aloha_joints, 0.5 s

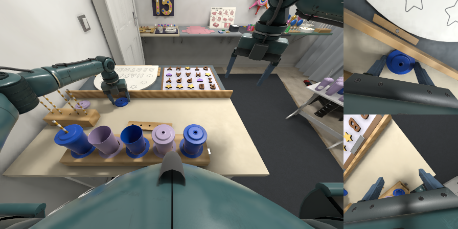R joints 119 48 -103 94 -70 97 -105, 470 -248 1084, 1 1 -100, -50 -87 -1, 94. L joints 88 34 -101 57 95 -78 38, 599 288 864, 1 -1 -100, 27 -96 1, 74. Torso joints 369. Base. Head 0 48. Camera 108 0 1295, 67 0 -74, 0 -100 0
[1.529, 0.588, -1.760, 0.990, 1.663, -1.366, 0.664, 0.67, 2.078, 0.839, -1.805, 1.645, -1.228, 1.685, -1.830, 0.86, 0.369, 0.000, 0.000, 0.000, 0.002, 0.839]

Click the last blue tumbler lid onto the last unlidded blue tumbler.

[1.712, 0.701, -1.763, 1.280, 1.692, -1.483, 0.867, 0.62, 2.078, 0.839, -1.805, 1.646, -1.228, 1.685, -1.829, 0.86, 0.369, 0.000, 0.000, 0.000, 0.004, 0.838]
